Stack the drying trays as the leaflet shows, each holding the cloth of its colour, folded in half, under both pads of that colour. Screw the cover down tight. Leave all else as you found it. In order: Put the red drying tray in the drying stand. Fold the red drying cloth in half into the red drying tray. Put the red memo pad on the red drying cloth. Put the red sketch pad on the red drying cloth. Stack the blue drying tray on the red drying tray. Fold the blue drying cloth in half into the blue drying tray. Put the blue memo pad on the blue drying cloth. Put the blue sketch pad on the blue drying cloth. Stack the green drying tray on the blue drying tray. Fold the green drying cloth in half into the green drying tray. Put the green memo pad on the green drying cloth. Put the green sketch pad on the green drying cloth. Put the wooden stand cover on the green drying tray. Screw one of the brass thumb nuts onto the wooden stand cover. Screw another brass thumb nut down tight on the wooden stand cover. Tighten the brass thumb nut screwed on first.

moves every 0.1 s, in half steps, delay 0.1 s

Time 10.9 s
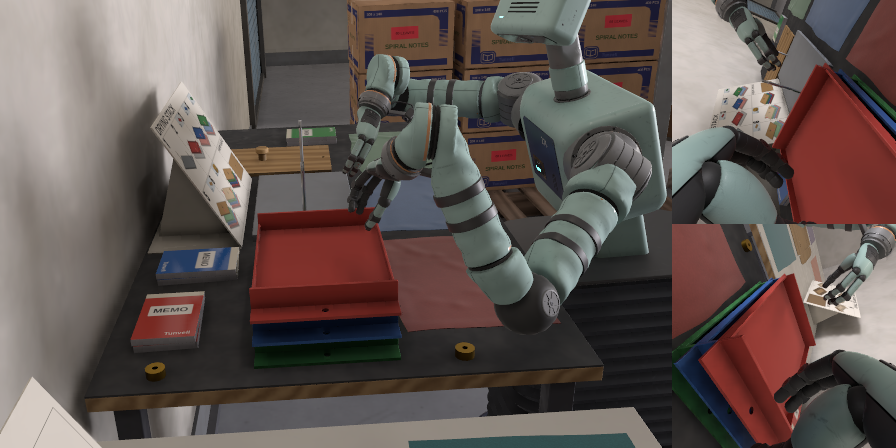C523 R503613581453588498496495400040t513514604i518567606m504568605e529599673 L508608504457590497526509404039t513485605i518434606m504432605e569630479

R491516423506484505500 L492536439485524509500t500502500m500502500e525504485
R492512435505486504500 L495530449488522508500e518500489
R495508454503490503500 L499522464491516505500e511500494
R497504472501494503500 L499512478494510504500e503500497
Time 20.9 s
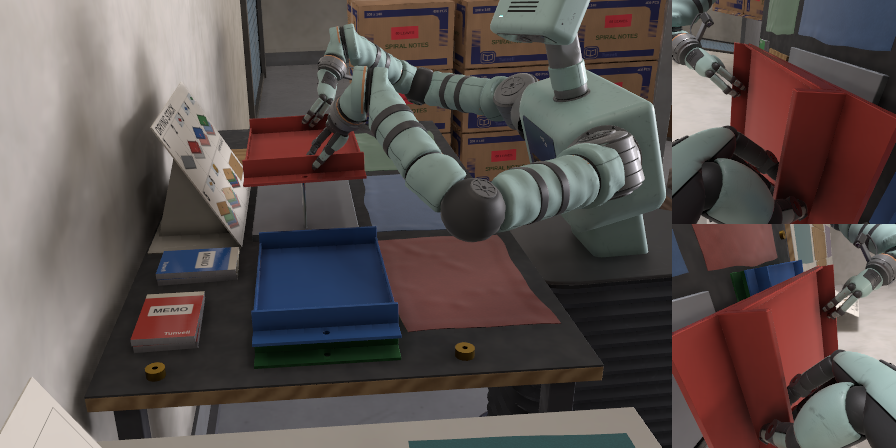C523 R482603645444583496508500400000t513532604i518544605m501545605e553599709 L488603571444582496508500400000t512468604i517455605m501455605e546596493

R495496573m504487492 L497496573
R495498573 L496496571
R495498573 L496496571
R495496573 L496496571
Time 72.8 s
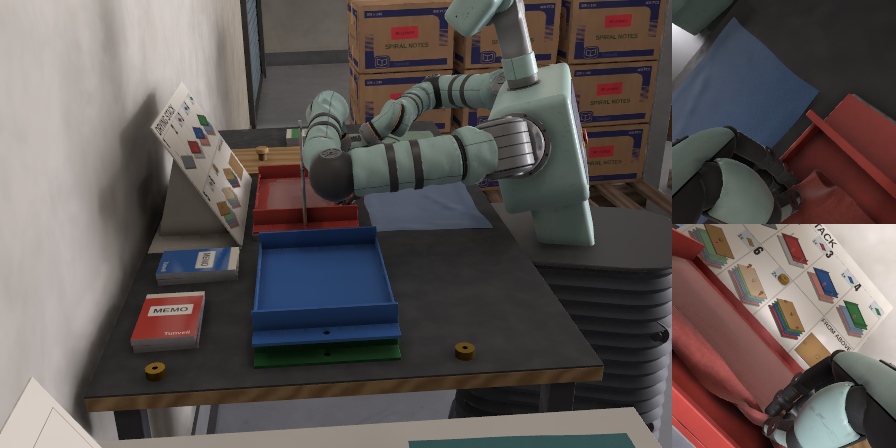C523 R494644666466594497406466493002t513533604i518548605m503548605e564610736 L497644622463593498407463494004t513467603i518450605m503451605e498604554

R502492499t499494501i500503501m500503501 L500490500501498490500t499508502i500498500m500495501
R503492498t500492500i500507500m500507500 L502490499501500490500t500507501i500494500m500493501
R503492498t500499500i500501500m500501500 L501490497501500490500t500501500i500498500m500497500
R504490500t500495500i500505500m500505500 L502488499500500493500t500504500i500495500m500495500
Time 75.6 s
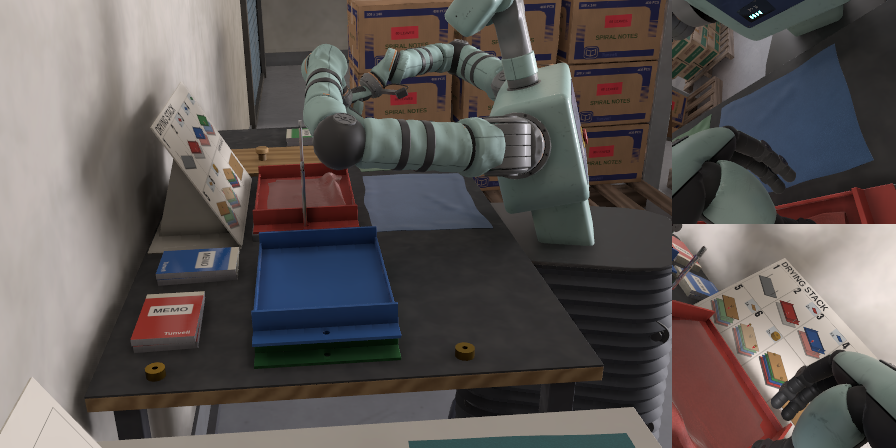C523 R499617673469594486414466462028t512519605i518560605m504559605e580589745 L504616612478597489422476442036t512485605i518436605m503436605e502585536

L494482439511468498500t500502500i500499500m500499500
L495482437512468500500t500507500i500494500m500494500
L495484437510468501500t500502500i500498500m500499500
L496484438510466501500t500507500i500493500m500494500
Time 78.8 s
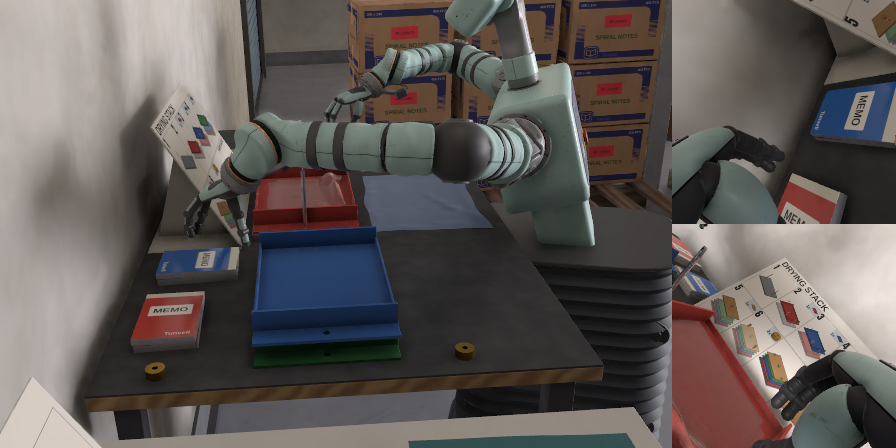C523 R499617673469594486414466462028t512519605i518560605m504559605e579589745 L446621522496600499594504465081t513510603i518411604m503410605e541578495

L454530470501466497500
L453530471501466497500
L454528473501466497500
L460524475500468500500
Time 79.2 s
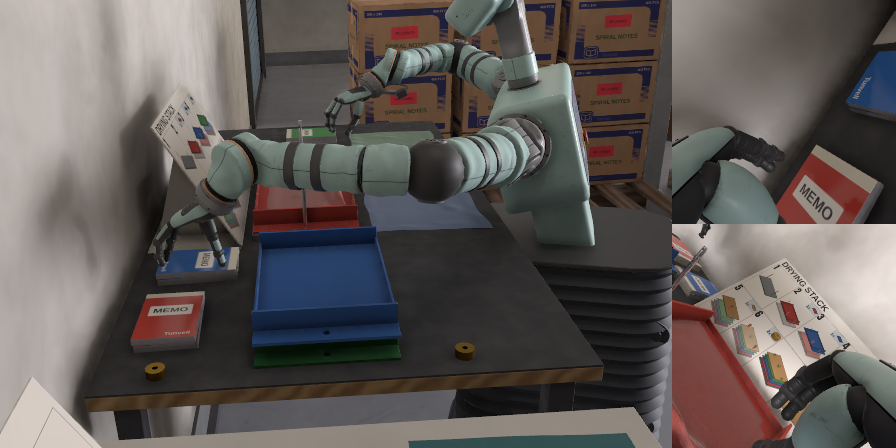C523 R499617673469594486414466462028t512519605i518560605m504559605e579589745 L436628515499600500600501491081t513510603i518411604m503410605e532586498

L467520478500474500500
L476514485500482500500
L486508493500488500500
L496502498498494501500
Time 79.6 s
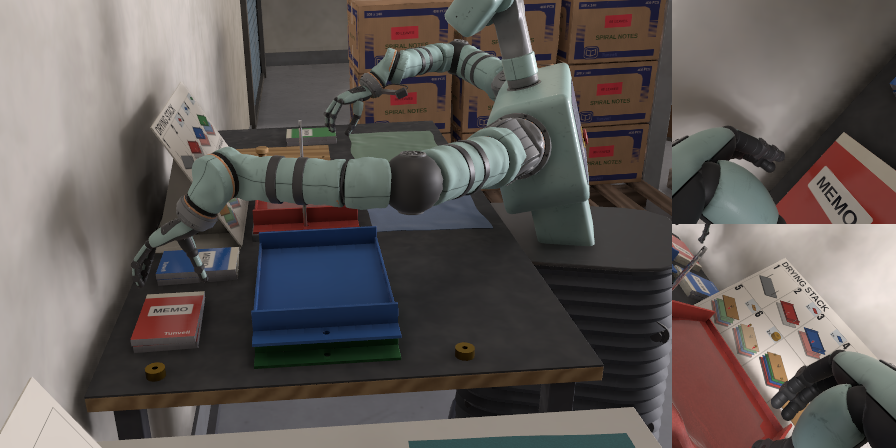C523 R499617673469594486414466462028t512519605i518560605m504559605e579589745 L430633511500600501600500506081t513510603i518411604m503410605e527590501

L501498502498498501500
hold
hold
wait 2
L502494503
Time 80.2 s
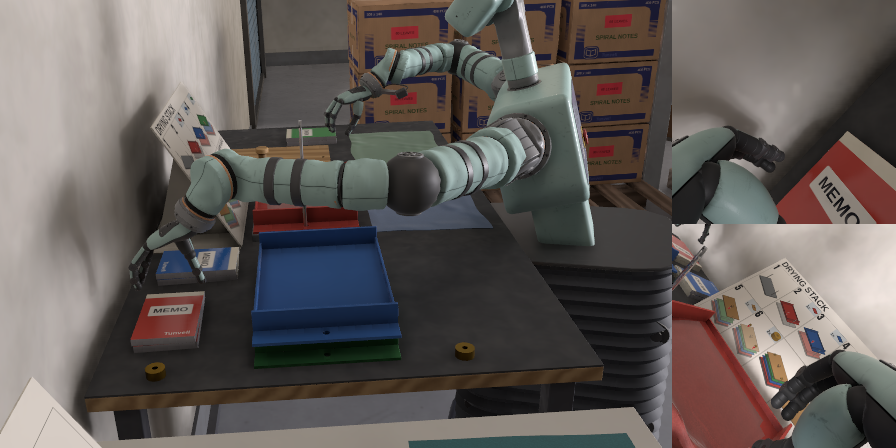C523 R499617673469594486414466462028t512519605i518560605m504559605e579589745 L429633511499600500600501507081t513510603i518411604m503410605e526590501

hold
hold
hold
R495498496501502502500t500503500i500499500m500499500
R486500493499506503500t501508498i500496499m500497499
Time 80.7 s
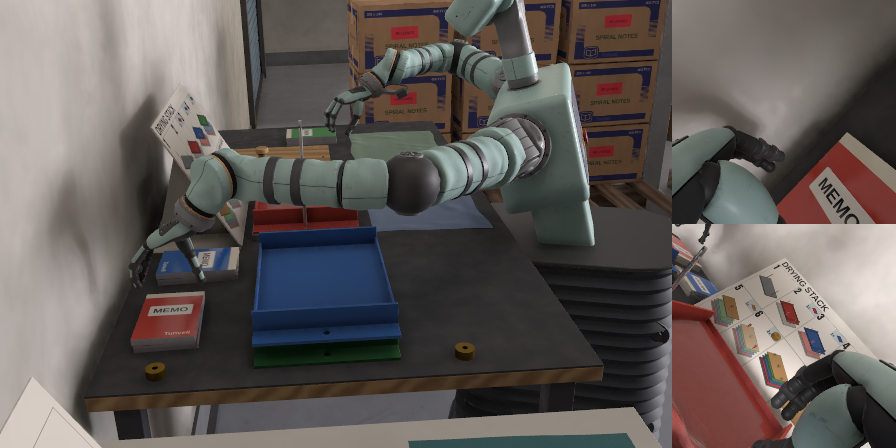C523 R498617673469594486414466462028t512519605i518560605m504559605e579590745 L429633511499600500600501507081t513510603i518411604m503410605e526590501

R472504490500510504500t500503500i500498500m500497500
R460508485500516507500t500504500i500496500m500495500
R448510481501520509500
R441510478501522509500t500503500i500496500m500495500
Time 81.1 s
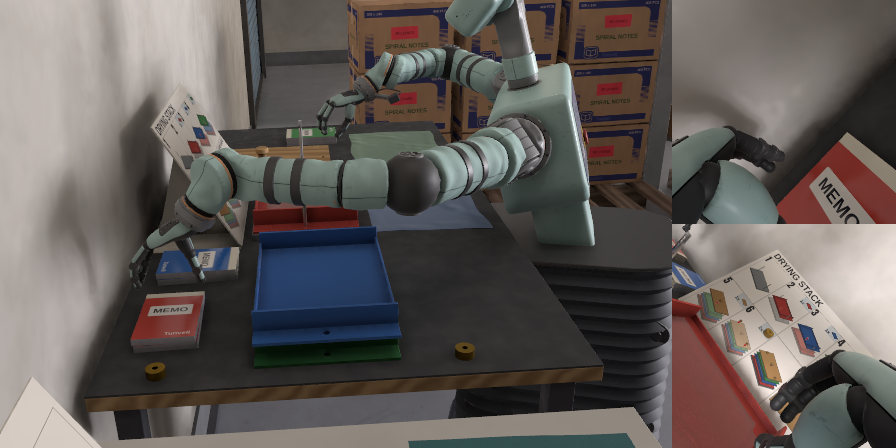C523 R490619670464593490412463470019t513524604i518556605m504555605e569595740 L429633511499600500600501507081t513510603i518411604m503410605e526590501

R439512480499522510500t500503500i500496500m500495500e438530463
R443516485499518510500t500503500i500496500m500495500 Le493498504
R446520490499514510500t500503500i500496500
R448524497498512508500t500504500i500496500m500495500
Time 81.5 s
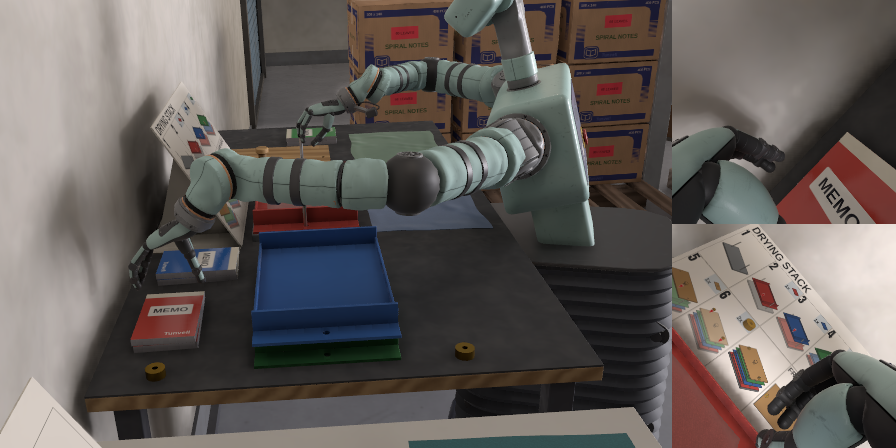C523 R476623666457590495411457483010t513528604i518551605m504549605e557601733 L429633511499600500600501507081t513510603i518411604m503410605e526589501

R449528502497510507500t500504500i500495500m500495500
R453530504497506507500t500504500i500495500m500495500
R454532506497506507500t500504500i500495500m500496500
R456532505497506507500t500504500i500495500
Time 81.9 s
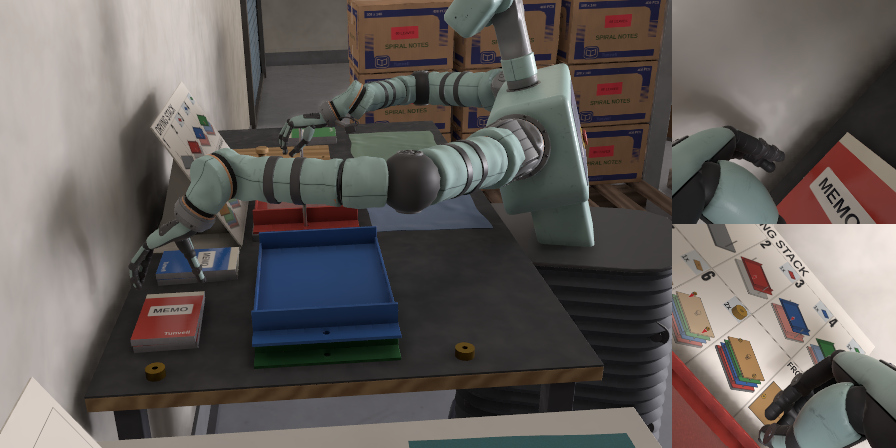C523 R465630666453588496412453489000t513532604i518546605m504544606e552609728 L429633511499600500600501507081t513510603i518411604m503410605e527589501

R463532505498504504500t500504500
R472530504498502504500t500507498i499494498m500497499e490518480
R481528503498502504500t502517493i499487495m500494497
R489526502t502520491i499486493m500493496
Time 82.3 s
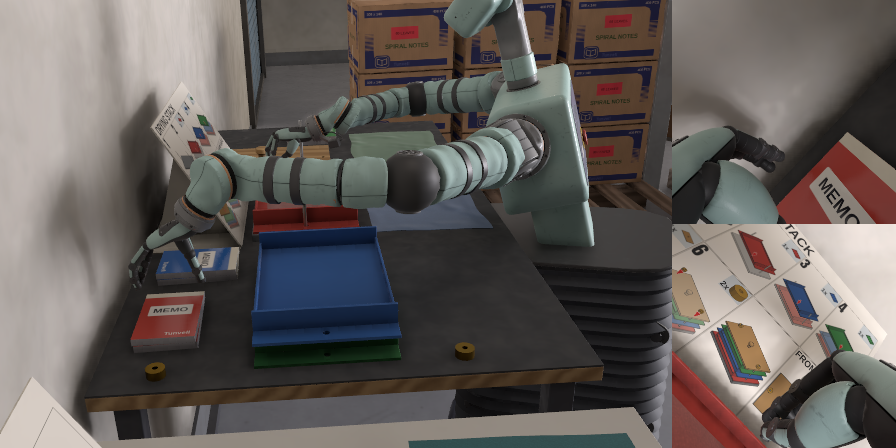C523 R456637667451587496413450493000t513535604i518542606m503541605e550613724 L429632511499600500600501507081t513510603i518411604m503410605e527589501

R494524502t501510496i498492497m500497498
R496518500t501499501i498500500m501501501
R498512501t502500499i501498499m501501500
R501506502t501500499i501498499
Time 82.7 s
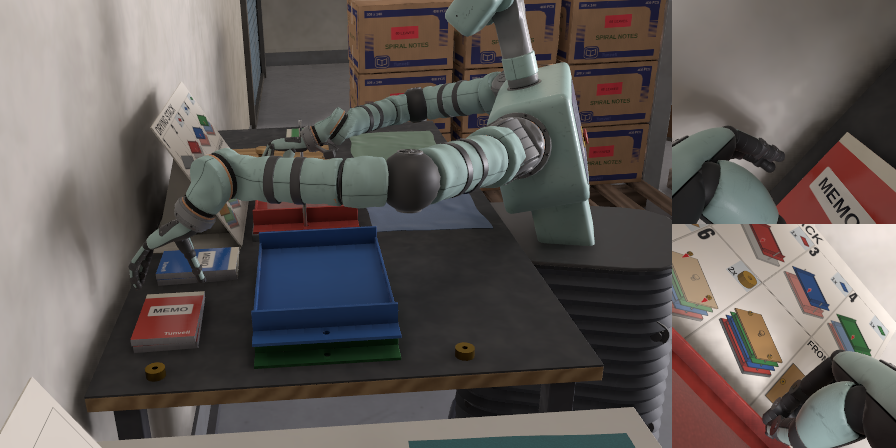C523 R454643667450587496414450493000t512536604i517543606m503541605e550616722 L429633511499600500600501507081t513510603i518411604m503410605e527589501

Rt501502499i500497499
R503498501
hold
Ri500497499
hold
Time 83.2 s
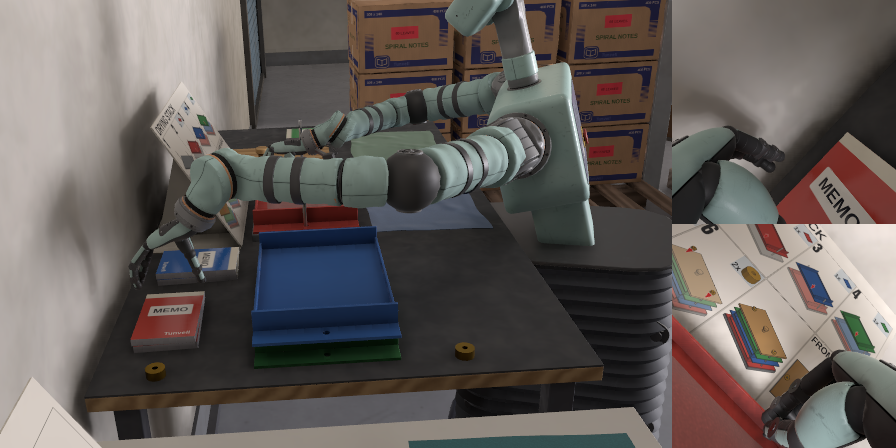C523 R454643667450587496414450493000t512536604i519542606m503541605e550617722 L429633511499600500600501507081t513510603i518411604m503410605e527589501

Rt500502499m500499500
hold
R502496503
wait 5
R504500502
Ri500498499
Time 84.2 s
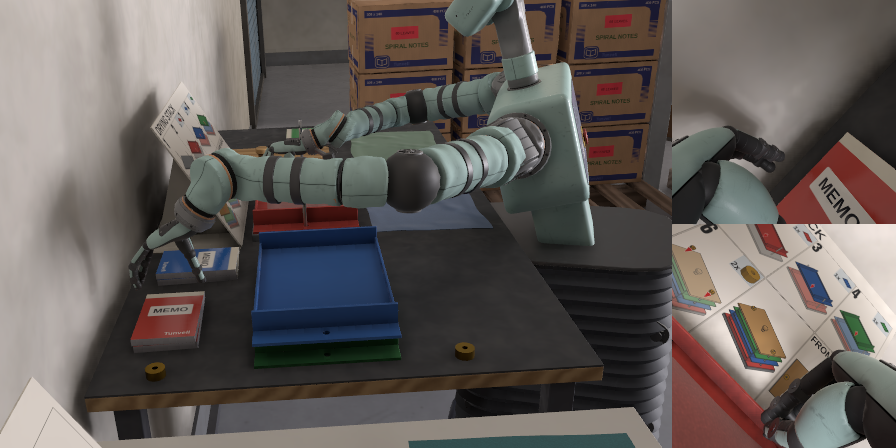C523 R454643667450587496414450493000t512536603i519542606m503541605e550617722 L429633511499600500600501507081t513510603i518411604m503410605e527589501

R503500501
R503502501
R503502501
R503502501
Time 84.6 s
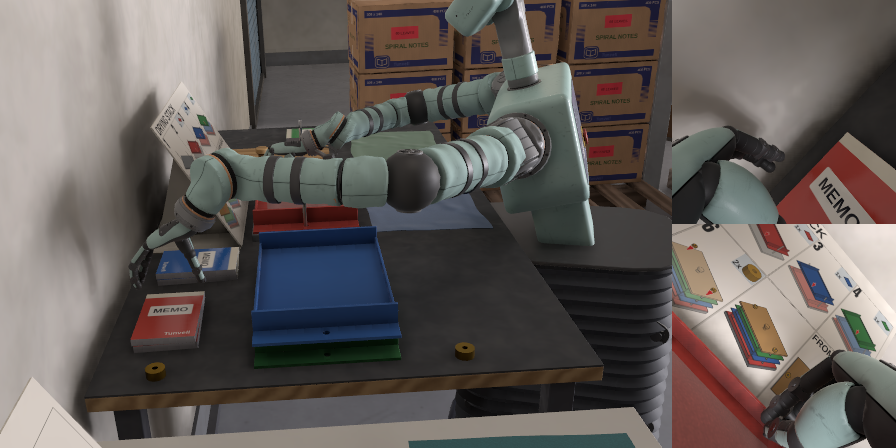C523 R454645667450587496414450493000t512536603i519542605m503541605e550617722 L429633511499600500600501507081t513510603i518411604m503410605e527589501

R503502501
hold
R503500501
R503502501
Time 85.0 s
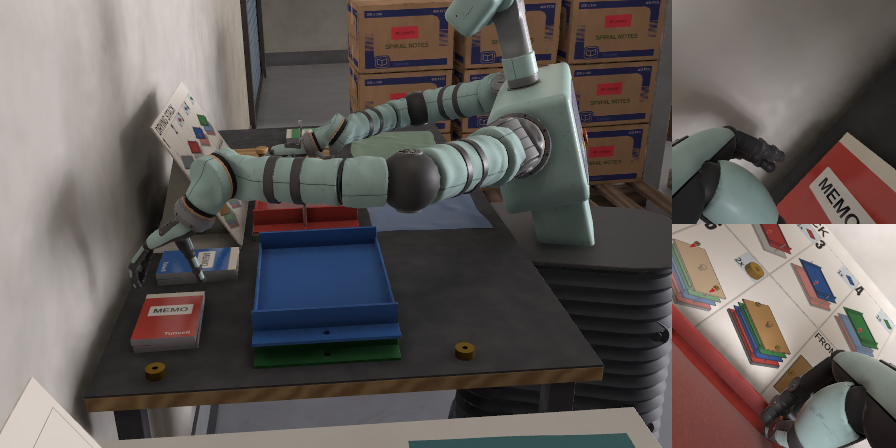C523 R454645667450587496414450493000t512536603i519542605m503541605e550618722 L429633511499600500600501507081t513510603i518411604m503410605e527589501

R503502501
R502502503
Ri499497499m500498499
R503500501t502513495i498490496m501493498
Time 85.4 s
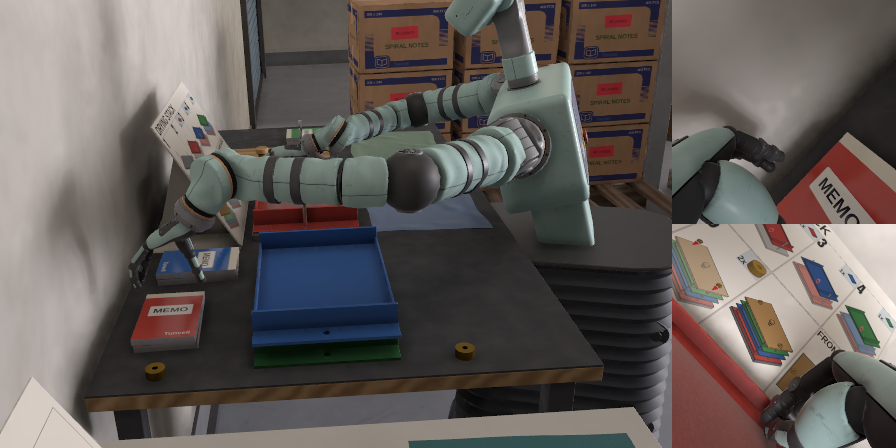C523 R454646667450587496414450493000t512537603i519542605m503541605e551619722 L429633511499600500600501507081t513510603i518411604m503410605e527589501

Rt503524488i497482491m501489495
Rt505529483i496479488m501488493
hold
Rt505527484i497481489
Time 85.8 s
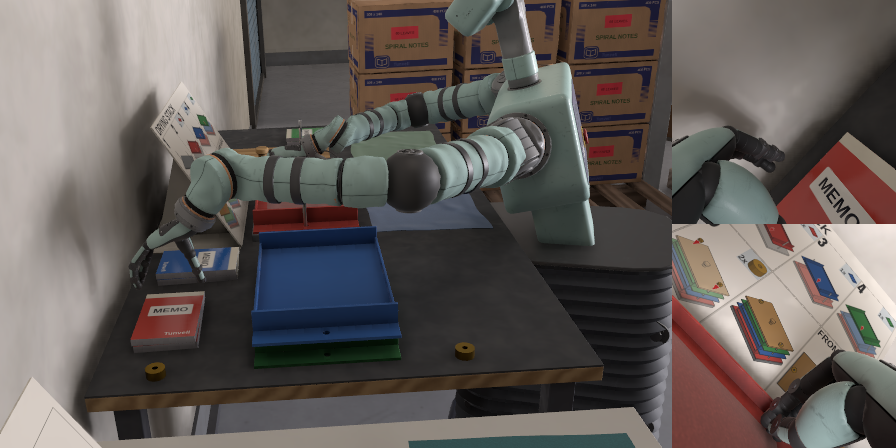C523 R454647667450587496414450493000t511541602i518538604m504539605e550619722 L429633511499600500600501507081t513510603i518411604m503410605e526589501

hold
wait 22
R502498503500502500500
R503498505500504500500
R506498506500504500500
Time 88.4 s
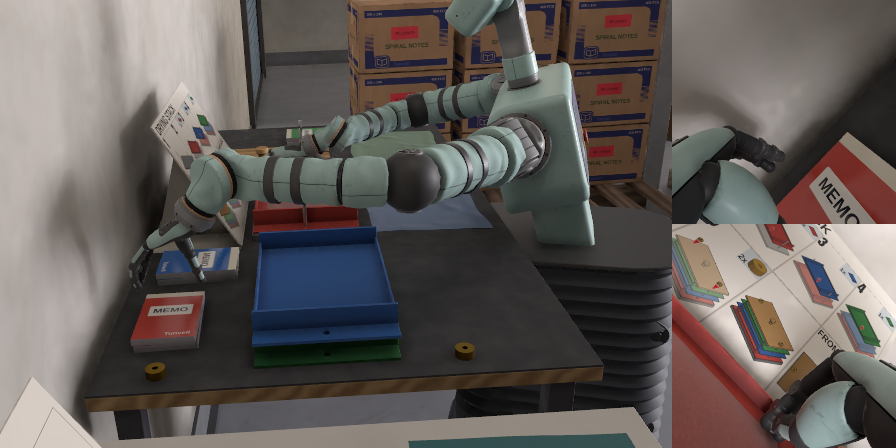C523 R454647667450587497414450494000t512541602i518538604m504539605e551619722 L429633511499600500600501507081t513510603i518411604m503410605e527589501

R507498507500506500500
R505498508500506500500
R505498508500506500500
R506498510500506500500
